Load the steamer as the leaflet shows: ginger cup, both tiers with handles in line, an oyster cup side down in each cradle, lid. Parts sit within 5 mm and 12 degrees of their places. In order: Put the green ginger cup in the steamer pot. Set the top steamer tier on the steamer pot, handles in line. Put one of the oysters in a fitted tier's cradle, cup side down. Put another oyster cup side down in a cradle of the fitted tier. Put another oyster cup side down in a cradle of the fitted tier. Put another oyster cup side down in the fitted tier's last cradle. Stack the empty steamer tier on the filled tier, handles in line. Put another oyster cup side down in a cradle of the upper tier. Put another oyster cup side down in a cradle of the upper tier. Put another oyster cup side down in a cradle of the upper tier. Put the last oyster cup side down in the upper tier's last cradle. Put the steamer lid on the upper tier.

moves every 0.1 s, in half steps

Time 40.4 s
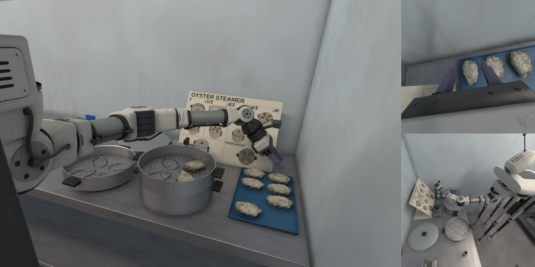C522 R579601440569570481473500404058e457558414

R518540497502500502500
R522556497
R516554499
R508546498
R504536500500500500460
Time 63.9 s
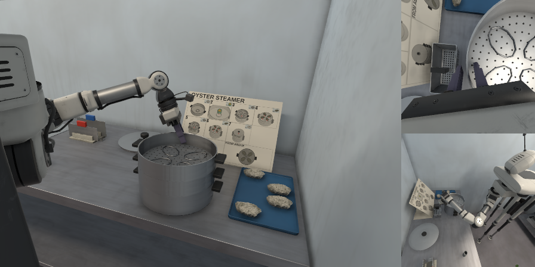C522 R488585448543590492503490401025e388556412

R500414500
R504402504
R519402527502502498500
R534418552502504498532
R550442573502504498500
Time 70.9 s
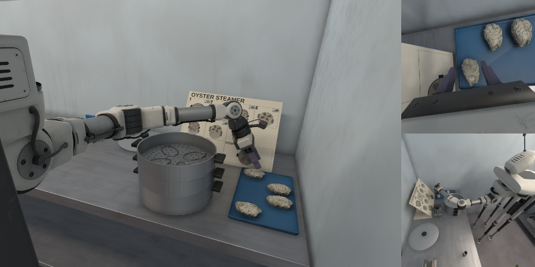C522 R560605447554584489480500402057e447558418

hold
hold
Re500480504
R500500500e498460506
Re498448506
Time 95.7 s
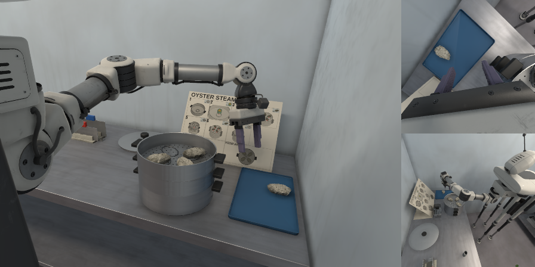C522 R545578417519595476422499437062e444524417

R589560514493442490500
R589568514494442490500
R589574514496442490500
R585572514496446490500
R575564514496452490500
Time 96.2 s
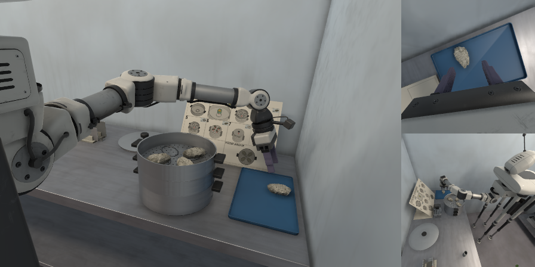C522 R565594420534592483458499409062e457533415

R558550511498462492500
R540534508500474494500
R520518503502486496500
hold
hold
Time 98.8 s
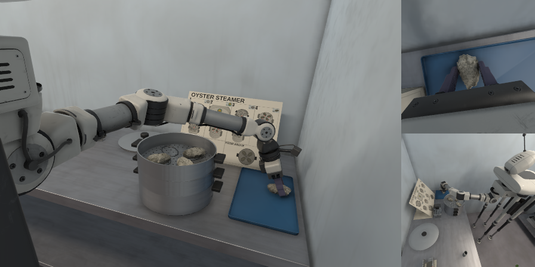C522 R577617422541590490477500403048e466545412

R490450502500492500500
R468426506500476500500e459432514
R441420509500460500500e435408517
R423416514500448498500
R417416514498444498500
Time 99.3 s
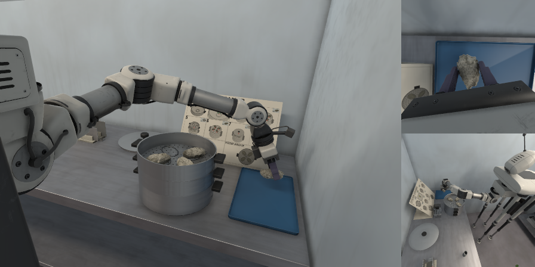C522 R566600424543590501502501400048e454528415

R415416514498442500500e424410496
R413420514498442502500e422440498
R413422514498442500500e422470504
R413426514498442500500e426490506
R413434514500440500500e431508509
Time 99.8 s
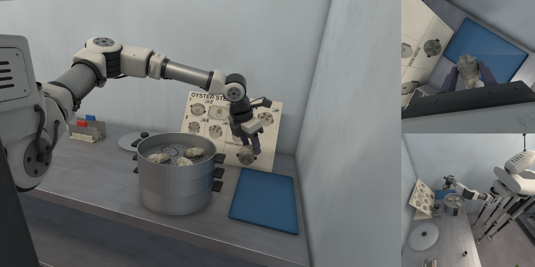C522 R547582427538590519546500411048e434513415

R413444514500440500500e438512507
R411456514500440500500e446512505
R411466514498440500500e452502500
R411476512498440500500e456512502
R409484512500442502500e458510500
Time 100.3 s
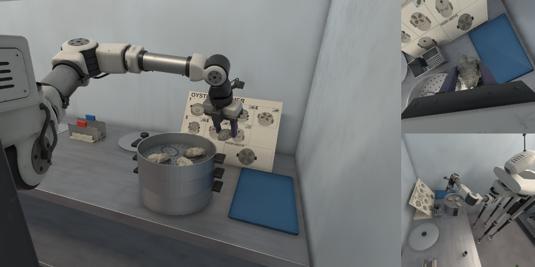C522 R524570430524590536584499446048e420515416

R409492512500442502500
R409496512500440500500
R409496512498440500500
R409500510498442500500
R409502510500442500500
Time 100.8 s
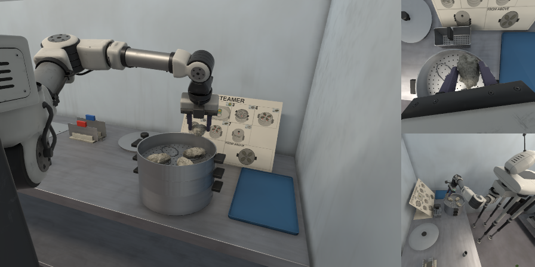C522 R499568432501591542600499499048e409513413

R410506508500442500500
R416510506500444502500
R424516504500450502500
R442516503500462500500
R460512502500474500500
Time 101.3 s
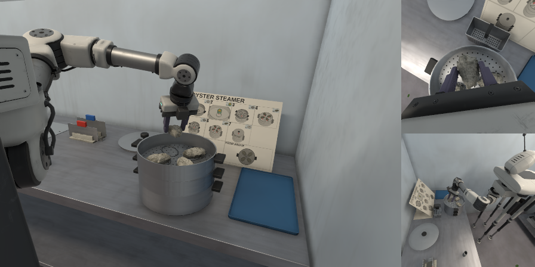C522 R480571434483590539591500540048e400511410

R480506501
R494502500500496500500
R500500500
hold
R500504500
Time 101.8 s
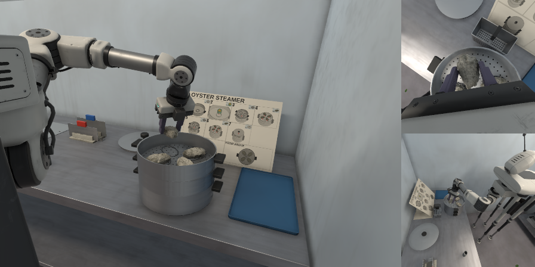C522 R476572434480590538588500548048e399511410

R500526500500498500500
R498548500
R498560500500498500500
R498556500500498500500
R500544498
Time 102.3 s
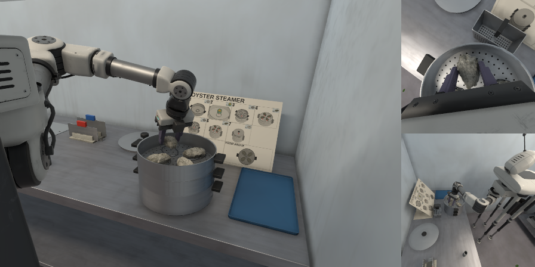C522 R476583434479590537587500550048e400515412

R500534498500500500514
R500520500
hold
R500502500
hold
hold
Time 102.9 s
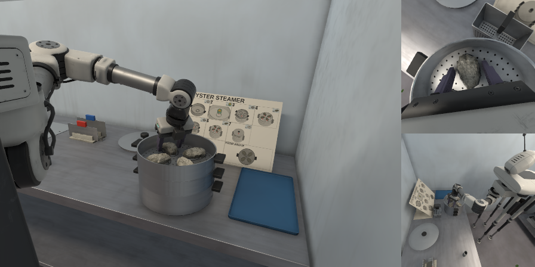C522 R476587434479590537587500550062e400518413

hold
hold
R500474500
R500446504
R491424518500502500500
R482420535502508502500
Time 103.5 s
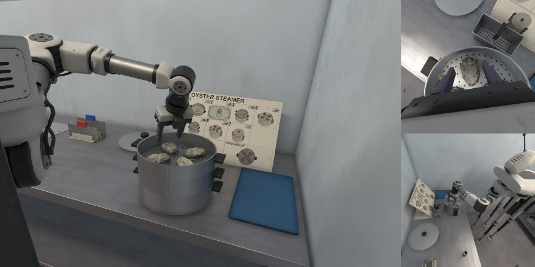C522 R475576436479590538587500549062e399513411

R467446566506514504500
R453480592508520504500
R445510605508522504500
R445522605510524504500
R449532602510524504500
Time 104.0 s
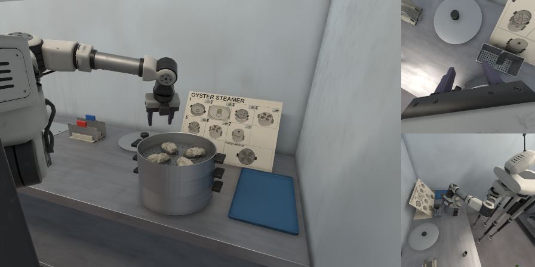C522 R463574459484587547595500532062e388514406

R451538600510522502500
R451544600510522502500
R451546600510522502500
R451548598510522502500
R451548598510522500500
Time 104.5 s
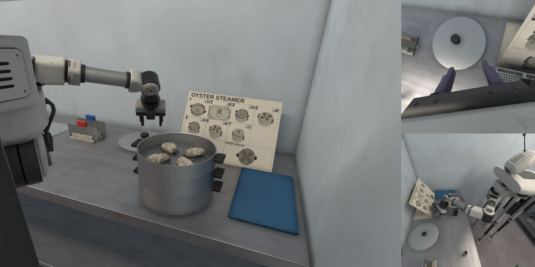C522 R451585484492583555599500514062e380523405

R451548596510522500500
R453548596510522500500
R455546592510522500500
R458544588510522500500
R466536570508516500500
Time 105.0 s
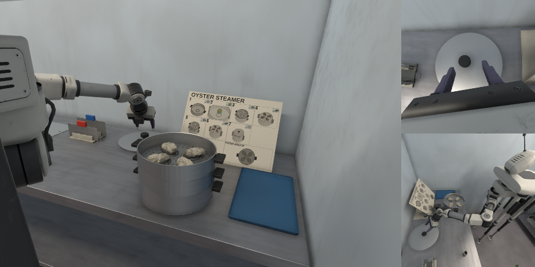C522 R439597508503578562600500495062e377535406

R476526549506512500500
R491512526
hold
R502502500
hold
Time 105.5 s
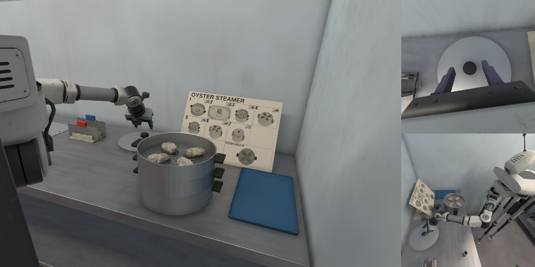C522 R437599512505577564600500491062e378538407

hold
hold
R502518508
R503536516502502498500
R503550518
R501550514
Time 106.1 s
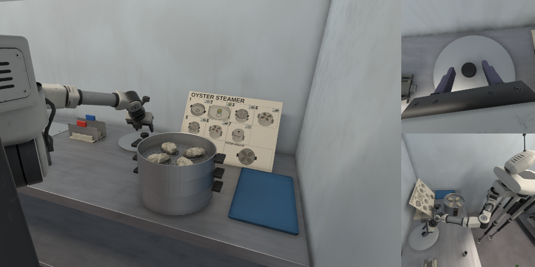C522 R437604514506576564600500491062e379543408

R500544506
R500534502500500500460
R500520500500500500460
R500510500500500500460
hold
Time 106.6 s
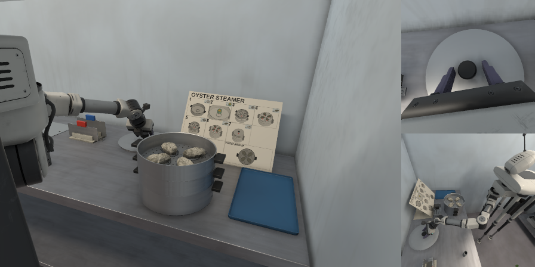C522 R437613516506576564600500491057e380547409

R500500500500500500460
R502500500500500500460
R502500500500500500490
R502500500500500500490
R500500500500500500490
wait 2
R502476500
R502448496500502500500
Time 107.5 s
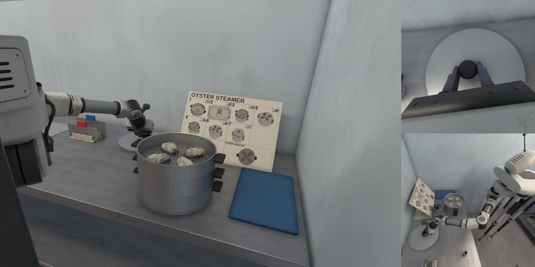C522 R437613516506577564600500491039e380547409

R509416486500508500500
R516400469500514500500
R524392459500520500500
R526392453500522500500
R529394447502524500500
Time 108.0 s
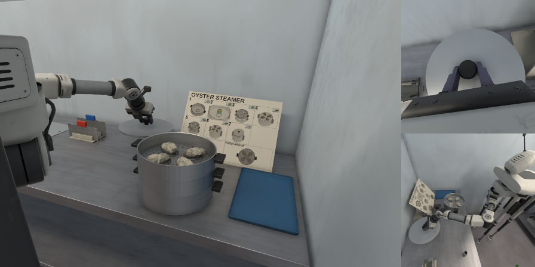C522 R442588508514577562598500478039e375534404

R533400440502528500500
R537408430500534500500
R542420422500536500500
R544436418500538500500
R546454414500540500500
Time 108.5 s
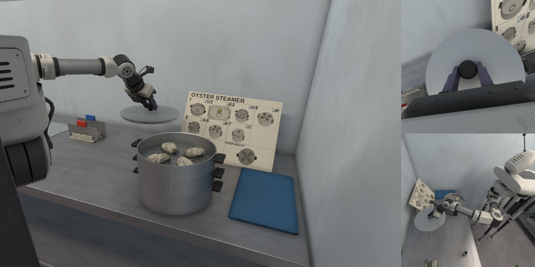C522 R451567490531577556587500451039e367524396

R546468414498542498500
R546478412500542498500
R544486412500540500500
R546490412500540500500
R546494412498540500500
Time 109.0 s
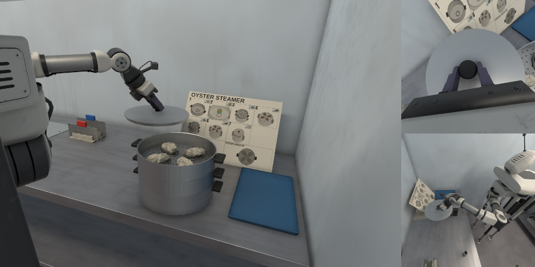C522 R462562470547577543567500426039e362526392

R544496410498540498500
R544498410500540498500
R544498410500542500500
R542500410500542500500
R542498410500540500500
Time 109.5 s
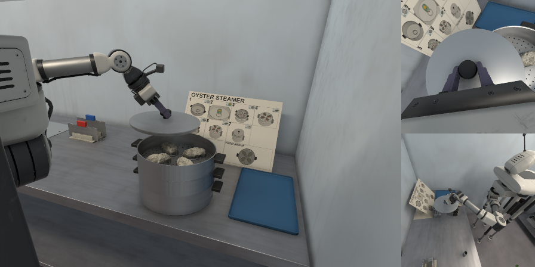C522 R474562445560577521533500406039e361532392

R542500410500540498500
R542500410498540500500
R540504416498538500500
R534508424500534500500
R527508439500528498500
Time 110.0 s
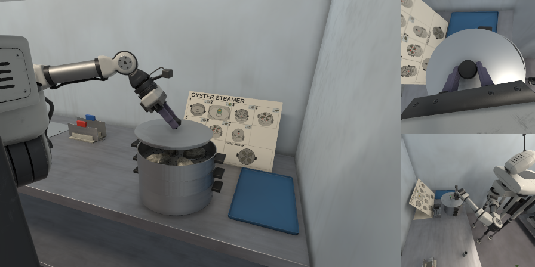C522 R484563424564577500500500400039e364537395

R518506457500520500500
R509502478500510500500
hold
hold
R500498500
R500500500
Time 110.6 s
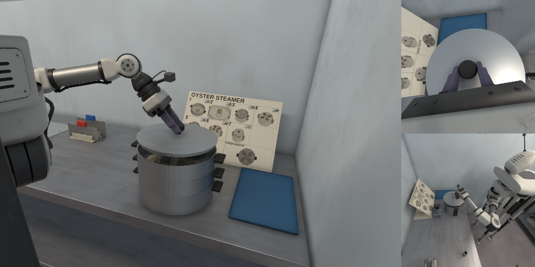C522 R487564418564577494491500400039e365539397

R498516498
R496532498
R496538498
R500532498500500500521
R500520500
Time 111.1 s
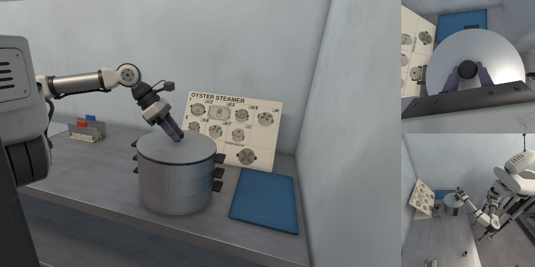C522 R486571418564577494491500400039e364542396

R500508500
R498502500
hold
hold
hold
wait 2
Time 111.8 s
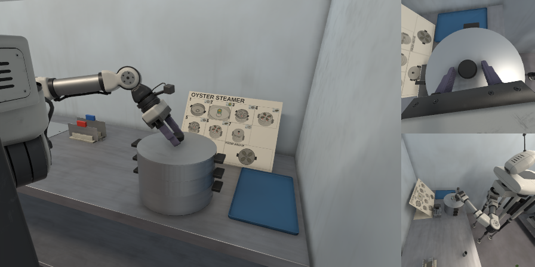C522 R486572418564577494491500400060e364543396

R500478500
R498454498
R486432493
R473424487500500500540
R457424480
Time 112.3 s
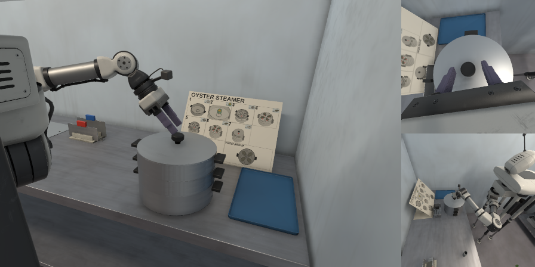C522 R485563417564577494491500400060e363538395

R447430473
R443434471
R445440473
R457450478498502500500
R469464484
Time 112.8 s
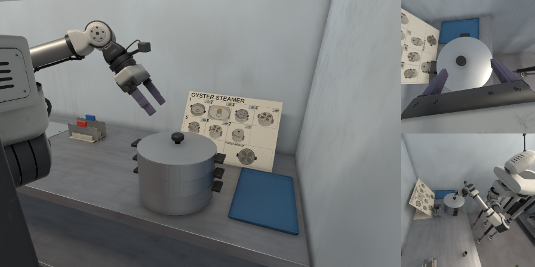C522 R470545410564577494491500400100e355534386

R484482491
R494494498
hold
hold
hold
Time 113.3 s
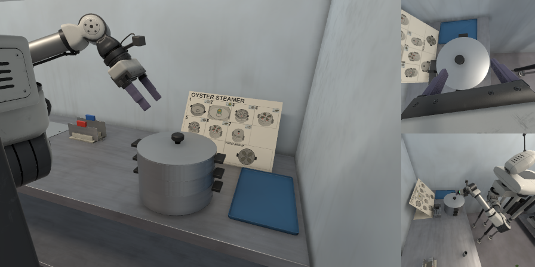C522 R468542409564577494490500400100e354534384

hold
hold
hold
hold
hold
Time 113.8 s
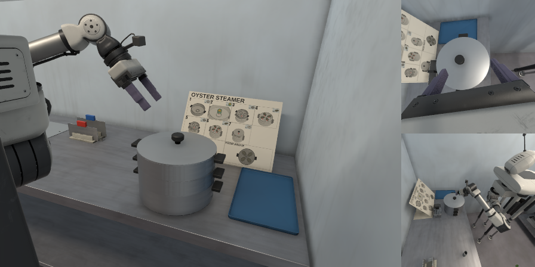C522 R468542409564577494490500400100e354534384

done
